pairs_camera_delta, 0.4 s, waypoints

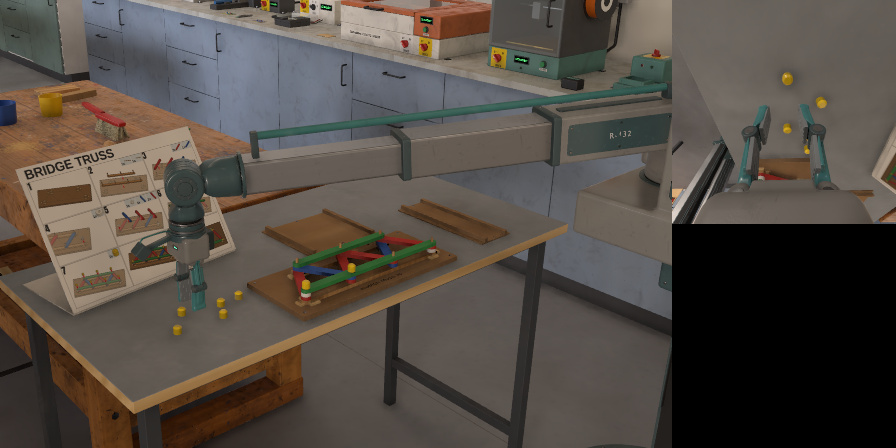R -269 137 1552, -1 92 39, -65 -30 70, 36. Base. Camera 790, 1 -92 -38

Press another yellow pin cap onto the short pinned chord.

position x=-28 y=+28 z=-5 rotation rx=-0.1 ry=-0.1 rz=+0.3 | base forward=+0 left=+0 turn_left=+0.0
